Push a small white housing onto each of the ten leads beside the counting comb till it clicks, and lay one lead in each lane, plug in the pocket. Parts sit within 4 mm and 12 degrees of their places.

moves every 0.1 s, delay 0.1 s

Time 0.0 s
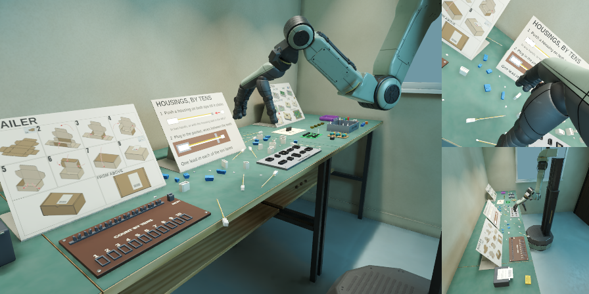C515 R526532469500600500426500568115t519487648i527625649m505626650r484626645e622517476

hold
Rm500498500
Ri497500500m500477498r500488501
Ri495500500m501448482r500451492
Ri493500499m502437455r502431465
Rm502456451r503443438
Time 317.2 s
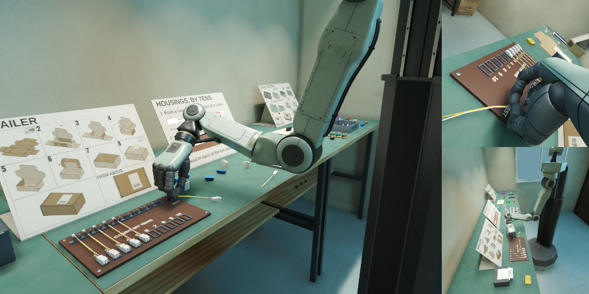C515 R465586440493599487449485415000t522550628i530561630m508554576r487552568e550549430

Rt502503499i497498499m500499504r500499503
Rt505503498m500499505r500498504
Rm500499505r500499504
R499499500
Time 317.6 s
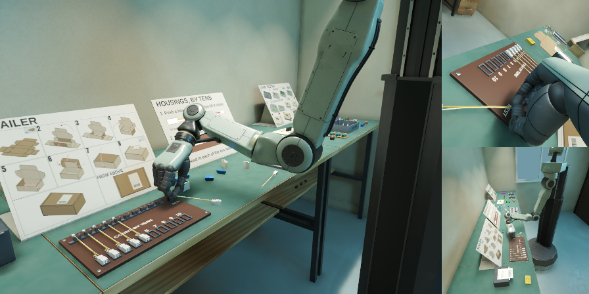C515 R465586441493599487449485415000t519550628i525562630m508553580r487550571e550549430

R500494501m500500502r500500502
R502489502
R501488505
R498489507
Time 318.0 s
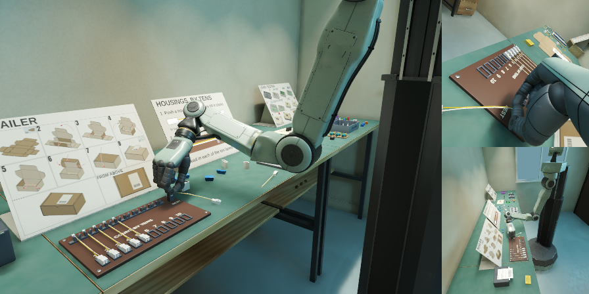C515 R465582441493599487449485415000t520550628i525562630m508552583r487550574e550549430

R497489507
R497491507
R499495504
R500498501
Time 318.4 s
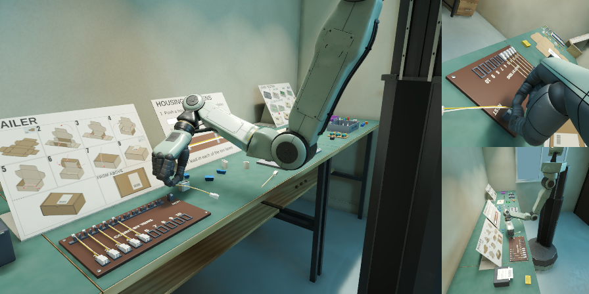C515 R464578444493599487449485415000t520550628i525562630m508552583r487550574e548548433

hold
hold
R497492496500503500500
R492484491500508500500
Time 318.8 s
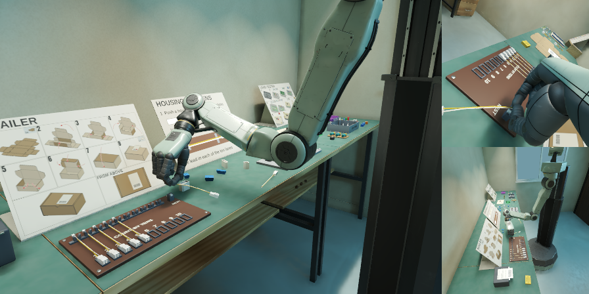C515 R464578444493599487449485415000t520550628i525562630m508552583r487550574e547548433

R484487481501516499500
R477495472502523499500
R474499468502527499500
R473499467501529499500
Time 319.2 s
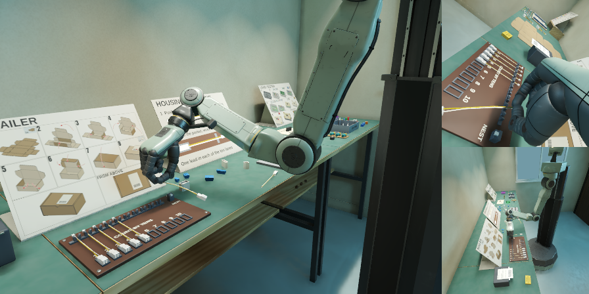C515 R455573435492599491427488432000t520550628i525562630m508552583r487550574e549549428

R472499466501529500500
R472500467501528500500
R472500468501528500500
R473500469501527500500
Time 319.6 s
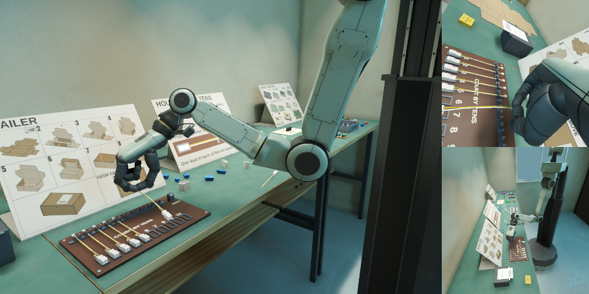C515 R443573422492600496405491470000t520550628i525562630m508552583r487550574e552551420

R474500469501526499500
R474500470501526499500
R473500470501526500500
R472500468500527499500
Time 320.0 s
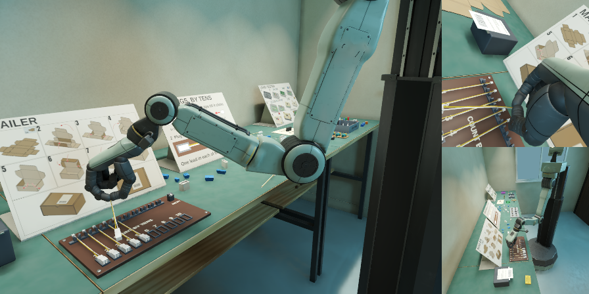C515 R431573409493600500401493509000t520550628i525562630m508552583r487550574e546550414

R472500468500527499500
R472500468500528499500
R473500469500527498500
R474499471500525499500
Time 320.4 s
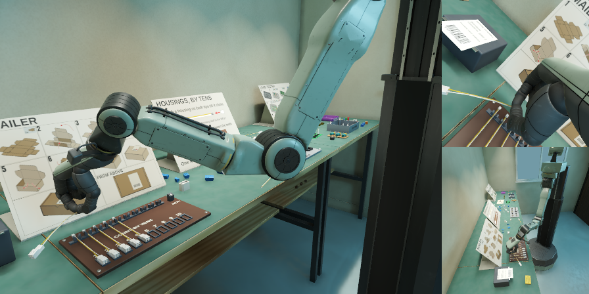C515 R418573395496600501413496550000t522549629i525562630m508552583r487550574e531543405

R477501473500523499500
R481506477499519499500
R483510481499516500500
R488514487500512500500
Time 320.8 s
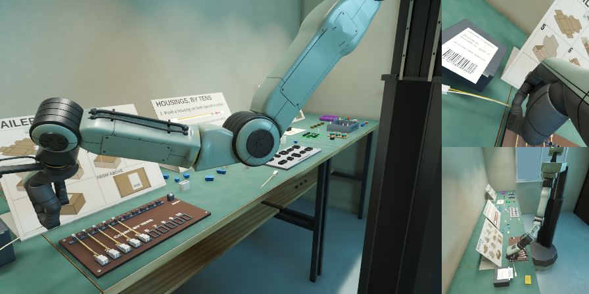C515 R408575385499600501434498575000t522549629i525562630m508552583r487550574e514531393

R494516494
R499515499
hold
R501501500
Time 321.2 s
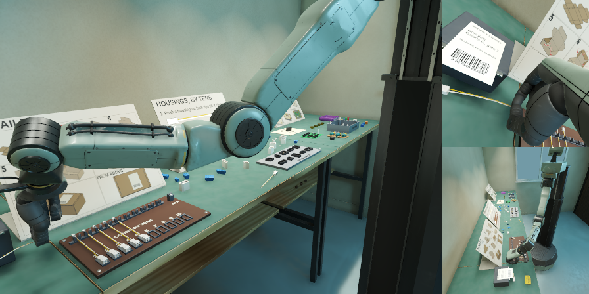C515 R405582382499600502440498580000t522549629i525562630m508552583r487550574e508525389

hold
hold
R500511500
R500522501
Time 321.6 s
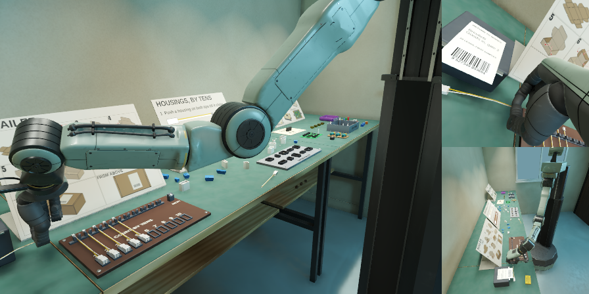C515 R405582382499600502440498580000t522549629i525562630m508552583r487550574e509526390

R500524501
R500518500
R500510500
hold
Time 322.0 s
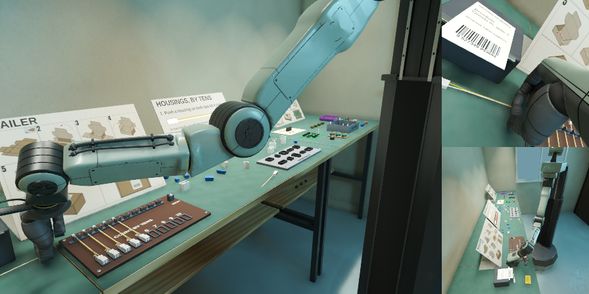C515 R406592382499600502440498580000t522549629i525562630m508552583r487550574e508525389

hold
hold
Rt501504498i500499500m500500501
Rt500501500
Rt500499500i500501500m500500499
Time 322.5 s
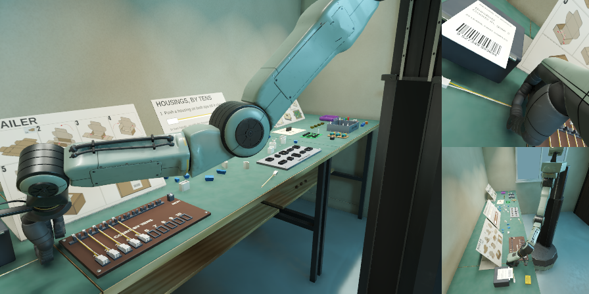C515 R405592382499600502440498580000t522549629i525562630m508552583r487550574e508525390

Rm500500499
Rt500498500i500501500
Rt500498500i499503500m500500501r500500501
Rt500495500i499507501m500500503r500499503
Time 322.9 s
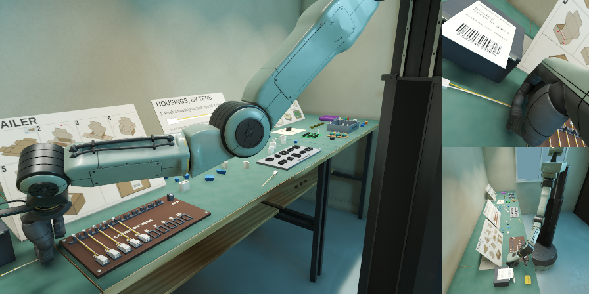C515 R406592382499600502440498580000t522548629i525563630m508552582r487550574e508525390

Rt500492500i499510501r500499504
Rm500500503r500499504
Rm500500503
Ri499502500m500500504r500500502
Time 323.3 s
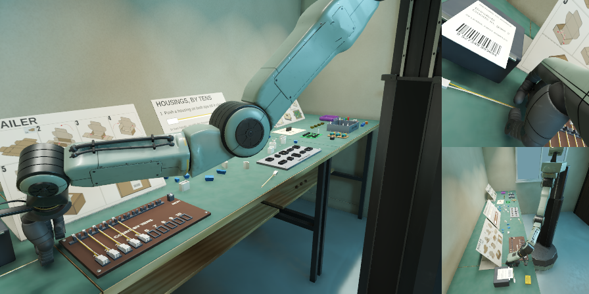C515 R406592382499600502440498580001t522542629i524571631m508552585r487549577e508525390

hold
hold
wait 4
R500497500
R500493500
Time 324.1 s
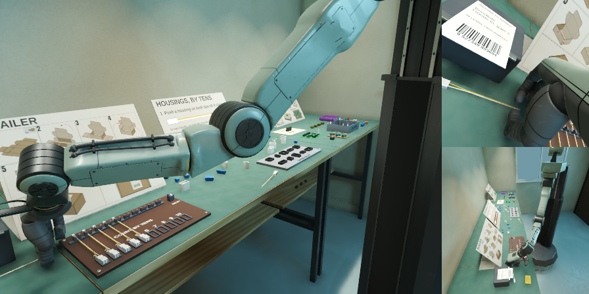C515 R406592382499600502440498580005t522539629i524574630m508552589r487549580e508525390

R500483500
R501476501500499500500i500499500
R505483507499491500500
R509494514500482499500
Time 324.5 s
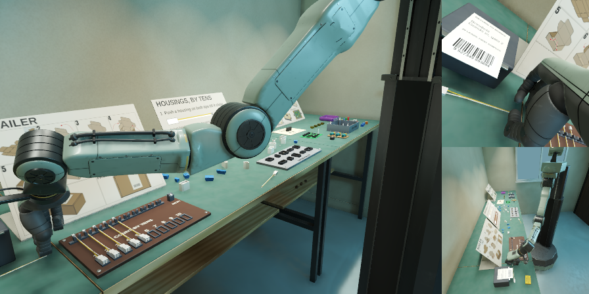C515 R406585382499600502439498579005t522539629i524574631m508552589r487549580e509526390

R511500516500480500500
R509504513500483500500
R506506508500488500500
R502504504
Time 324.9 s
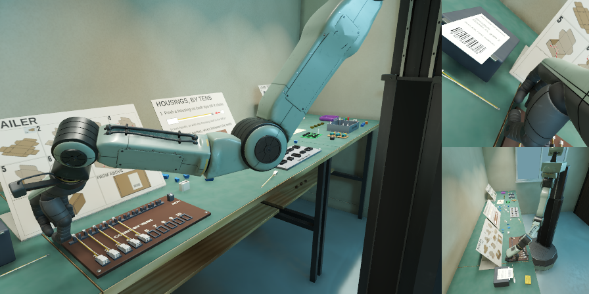C515 R410584388499600501420498560004t522539629i524573631m508552589r487549580e519536397

R501501501500499500500
hold
R500500500
Rt500503500i500497500
Rt500501499i500499499
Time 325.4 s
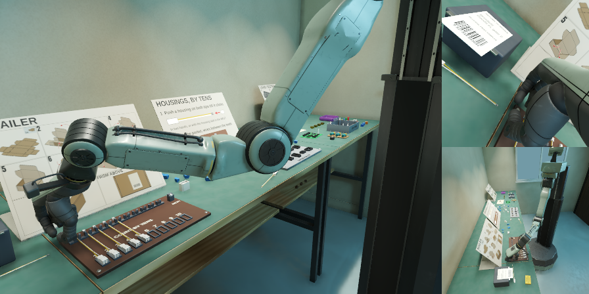C515 R411585389499600501417498556004t522539629i524573631m508552589r487549580e521537399

Rt501504498i501496498m500500498r500500498
Rt500501500i500498500m499500500r500499500
Rt500501500i500499500r500499500
Rt501505498i501495498m500500498r500500498
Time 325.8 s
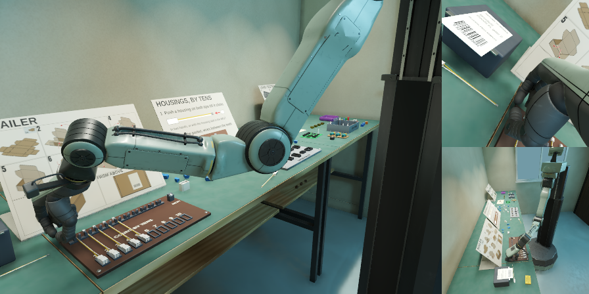C515 R411585389499600501417498556000t522542628i524570630m508552589r487548579e521537399

Rt500501501i500500501m500500501r500501500
Rt500501500i500498500m500500501
Rt499498502i499502502r500500502
hold
R499501498500501500500
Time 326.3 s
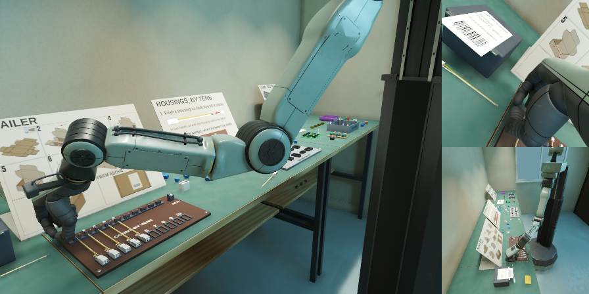C515 R411585389499600501417498556000t522544629i524569631m508552589r487549580e521537399

R496504494500505500500
R493506490500508500500
R492506489500508500500
R492506489500508500500
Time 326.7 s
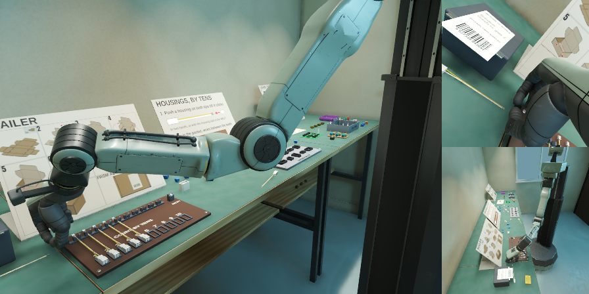C515 R408587386499600501422499563000t522543629i524569631m508552589r487548580e518535397

R493507490500508500500
R494509492500506500500
R497512495500504500500
R499511498
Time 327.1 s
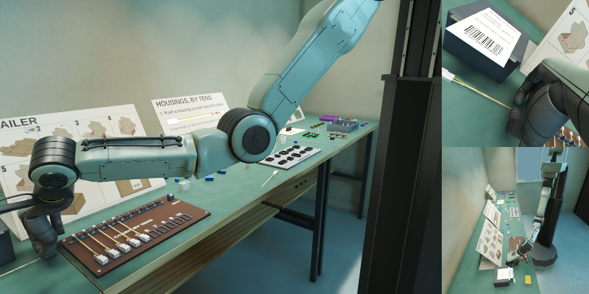C515 R405591382499600501429499571000t522543629i524569631m508552589r487548580e512529392

hold
R501504500t501500500
hold
Ri500501501
Rt500503500i500498501
Rt500505500i500496501
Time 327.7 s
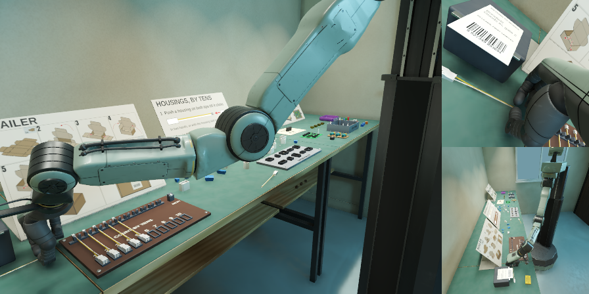C515 R405592382499600501430498572000t522543628i524569630m508552589r487548580e511528392

hold
Rt500504500i500496500
Rt500500499i500499500
Rt501504498i501495498m500500498r500500498
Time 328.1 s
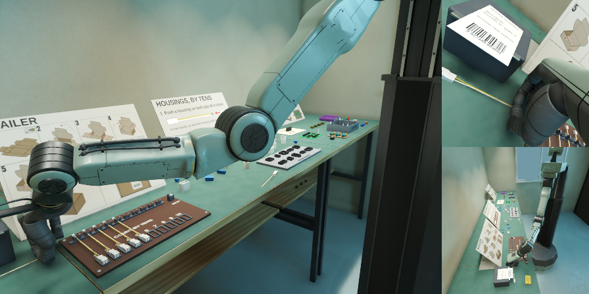C515 R405592382499600501430498572000t522548629i525565630m508552589r487548580e511528392

Rt502509495i502491495m500500496r500500496
Rt502511495i502490495
Rt501509495m500500496r500500496
Rt501510495m500500496r500500497
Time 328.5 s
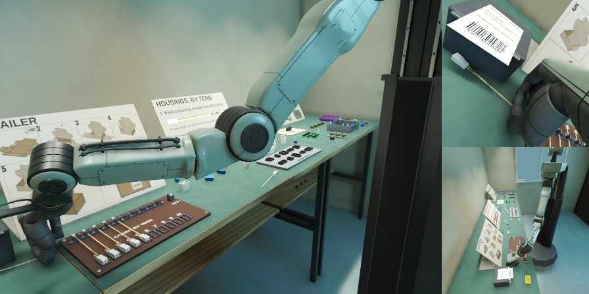C515 R405592382499600501430498572000t523549628i526564629m508552586r487548576e511528392

Rm500500496r500500497
Rm500500496r500501497
hold
Rm500500496r500501497
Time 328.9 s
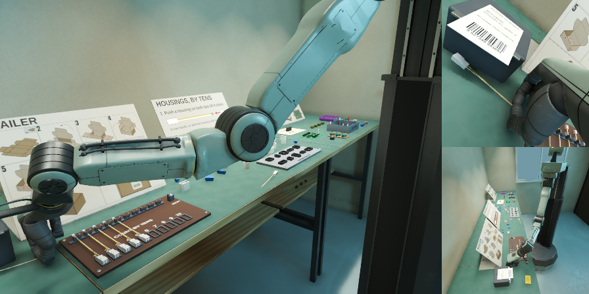C515 R405592382499600501430498572000t523550628i526564630m508552581r487549572e511528392

hold
R501498500m500501498r500501497
R501484500
R501468501500499500500t501510494i501489494m500502499r500501498
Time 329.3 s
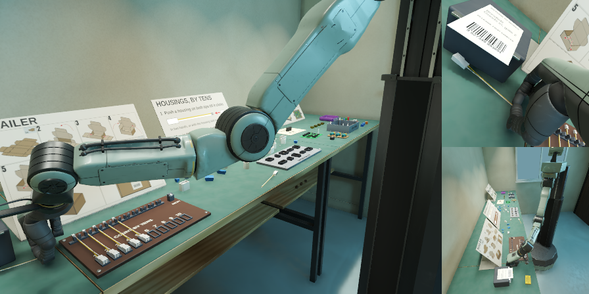C515 R405592382499600501430499572000t523549628i526564630m508553577r487550569e511528392

R504458505500496500500
R509460510500492500500
R516476518501486500500
R521491525501482500500
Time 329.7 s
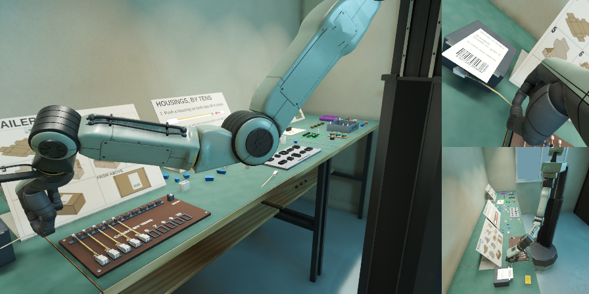C515 R407576384498600501426498567000t522549628i525564630m508554576r487551567e514532394

R524498529501479500500
R527499533500476501500
R530500536500473501500
R531501537500473501500
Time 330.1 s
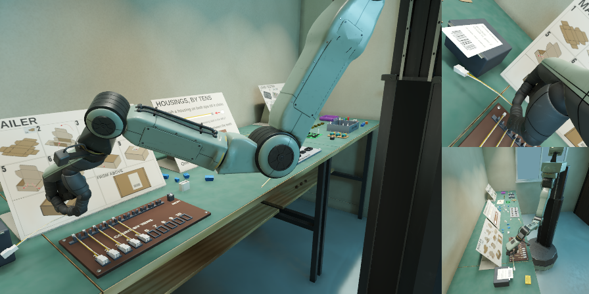C515 R418573396497600501408496540000t523549628i525564630m508554576r487551567e529543404

R531501536500474501500
R530501535500474501500
R529500534500474501500
R528500535500474501500
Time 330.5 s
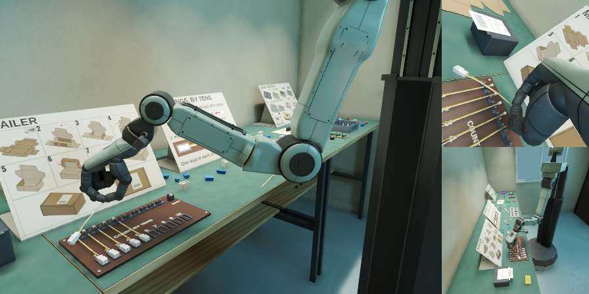C515 R432573411494600500400494500000t523549628i525564630m508554576r487551567e545549415

R529500535499474501500
R530501536499474501500
R530501537499473501500
R531501538499472500500
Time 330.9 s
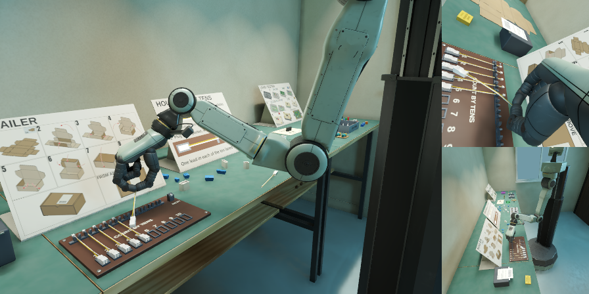C515 R445573426491600498408491461000t523549628i525564630m508554576r487551567e552551421

R530503538499472500500
R527505534499475499500
R519510523499483499500
R509514511500492499500
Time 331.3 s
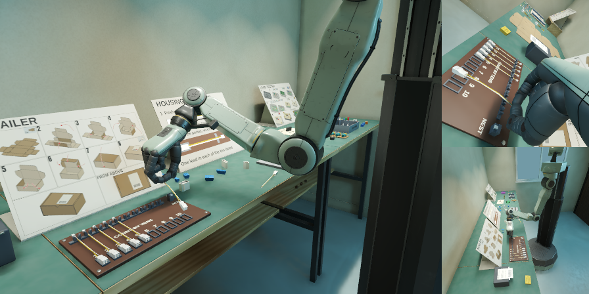C515 R459574441491599493432488427000t523549628i525564630m508554576r487551567e550550429

R503511504500497498500
hold
hold
R500500500
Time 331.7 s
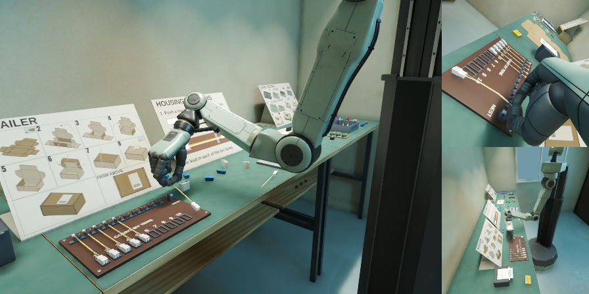C515 R461578444492599491438488423000t523549628i525564630m508554576r487551567e550549430

R501501499
R504505496499497500500
R508510492498493500500
R510513491497492500500
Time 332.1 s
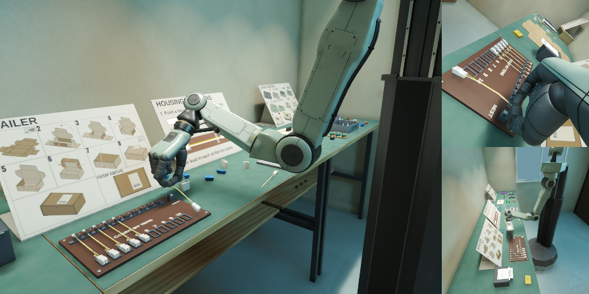C515 R462579443492599491439488421000t523549628i525564630m508554576r487551567e550549430

R511515491496492500500
R506512494497494499500
R500508499
R498504501500499500500
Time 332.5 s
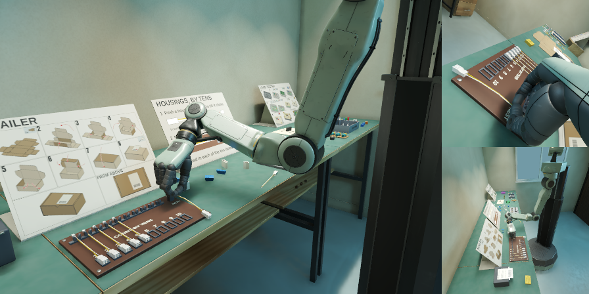C515 R466585439494599485448484416000t523549628i525564630m508554576r487551567e551550430

R500502501
hold
hold
R500499500
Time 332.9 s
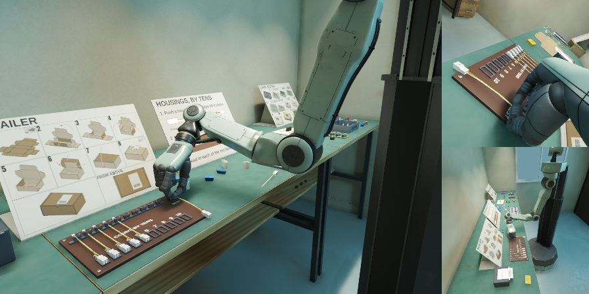C515 R466586440494599485449484415000t523549628i525564630m508554576r487551567e551550430

R499499500
hold
R499500501
R499500501
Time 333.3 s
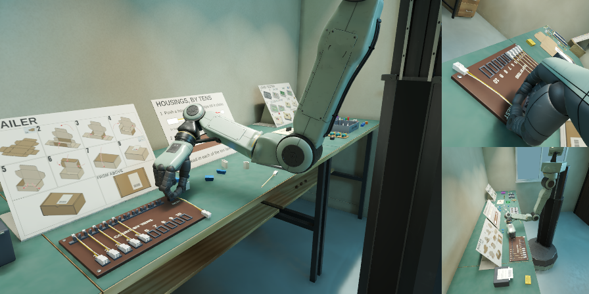C515 R465586440494599485449484415000t523549628i525564630m508554576r487551567e550549430

R499500501
R499500501
hold
hold
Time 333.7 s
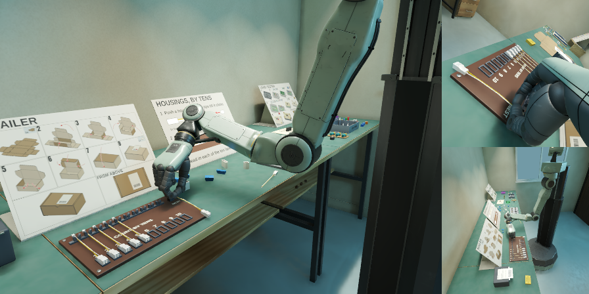C515 R465586440494599485449484415000t523549628i525564630m508554576r487551567e550549430

hold
R498499501
R496500503
R496500503
R496499504
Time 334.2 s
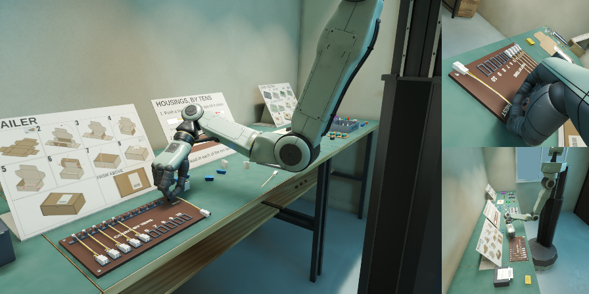C515 R464586441494599485449484415000t523549628i525564630m508554576r487551567e549549431

R496499503
hold
hold
hold
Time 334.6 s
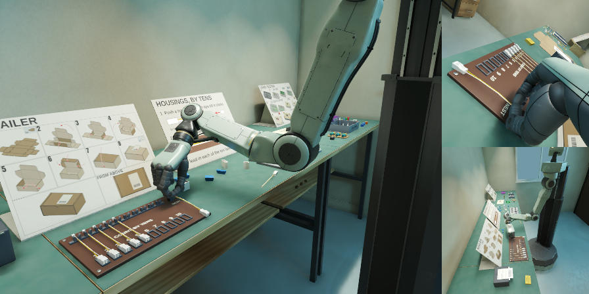C515 R464586441494599485449484415000t524549628i525563630m508554576r487551567e548549431

hold
R500500500
R502500499
R503500498
R503497498
